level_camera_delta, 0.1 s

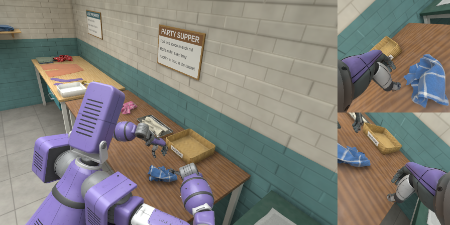R 170 815 749, 0 100 0, 50 0 86, 38, tips 15 21 124, 21 73 125, 4 74 125, -12 74 121. L 2 825 1006, 3 100 2, -89 3 -46, 45, tips 15 -17 124, 21 -77 125, 4 -77 125, -13 -77 122. Base. Camera 937, 3 46 89, 100 -7 0

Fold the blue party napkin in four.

R500500500t500500500i500500500m500500500r500500500 L490503514500500501501t500500500i500500500m500500499r500500500 B500500500
